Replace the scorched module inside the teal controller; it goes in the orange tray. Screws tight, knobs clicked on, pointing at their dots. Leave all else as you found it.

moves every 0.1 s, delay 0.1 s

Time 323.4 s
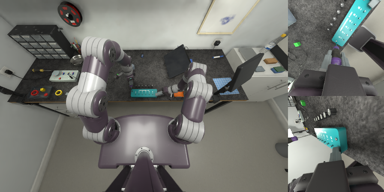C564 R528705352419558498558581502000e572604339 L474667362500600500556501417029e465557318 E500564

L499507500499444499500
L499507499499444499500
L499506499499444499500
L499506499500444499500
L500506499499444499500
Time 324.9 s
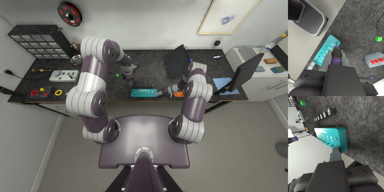C564 R528705352419558498558581502000e572604339 L473667361499600500438500578029e464557318 E500564

L501506501501467499500
hold
hold
hold
L500501500501502500500
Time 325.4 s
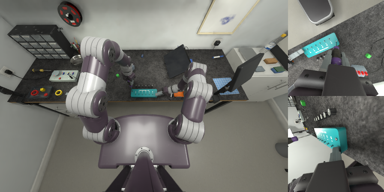C564 R528705352419558498558581502000e572604339 L473667361500600500418500557029e464557318 E500564

L499497500501507500500
L499496501500526500500
L499497502500546500500
L499499502501554501500
L500499502501554501500
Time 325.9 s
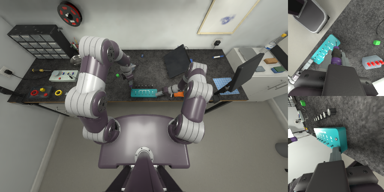C564 R528705352419558498558581501000e572604338 L473666360500600500465500594029e464556317 E500564

L500499502501555501500
L500500502500556500500
L500500502500555500500
L501500501500555500500
L501499501500556500500
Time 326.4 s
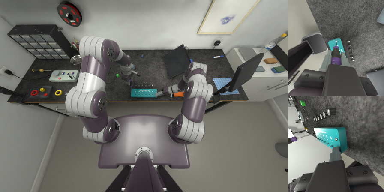C564 R528705352419558498558581501000e572604338 L473666361500600500565500576029e464556317 E500564

L501499501500556500500
L502500501500555500500
L502500501500555500500
L502499500500555500500
L502499500500555500500
